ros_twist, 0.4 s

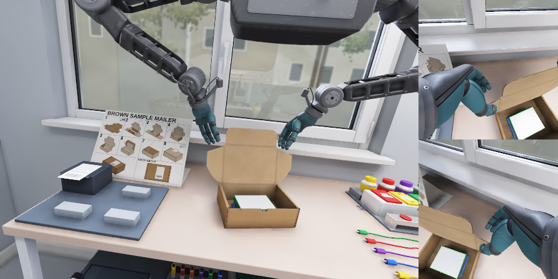R 112 -97 1047, -41 36 -84, 91 21 -36, 40, tips 15 19 125, 21 74 126, 4 75 126, -13 75 122. L 56 170 1051, -22 -51 -83, -92 -19 36, 40, tips 15 -19 124, 21 -74 126, 4 -74 125, -13 -75 122. Base. Camera -611 145 1230, 96 7 -27, 10 -99 9

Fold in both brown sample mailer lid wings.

right_twist: {linear: {x: -0.017, y: 0.010, z: -0.063}, angular: {x: -0.06, y: 0.00, z: -0.28}}
right_gripper: {position: 0.015}
right_thumb: {thumb_x: 0.000, thumb_y: 0.032, thumb_z: 0.000}
right_index: {index_x: 0.000, index_y: -0.036, index_z: 0.000}
right_middle: {middle_x: 0.000, middle_y: -0.034, middle_z: 0.000}
right_ring: {ring_x: 0.000, ring_y: -0.035, ring_z: 0.000}
left_twist: {linear: {x: -0.010, y: -0.009, z: -0.066}, angular: {x: 0.05, y: 0.03, z: 0.28}}
left_gripper: {position: 0.015}
left_thumb: {thumb_x: 0.000, thumb_y: -0.031, thumb_z: 0.000}
left_index: {index_x: 0.000, index_y: 0.038, index_z: -0.003}
left_middle: {middle_x: -0.001, middle_y: 0.033, middle_z: 0.000}
left_ring: {ring_x: 0.000, ring_y: 0.035, ring_z: -0.001}
cmd_vel: {linear: {x: 0.000, y: 0.000}, angular: {z: 0.000}}
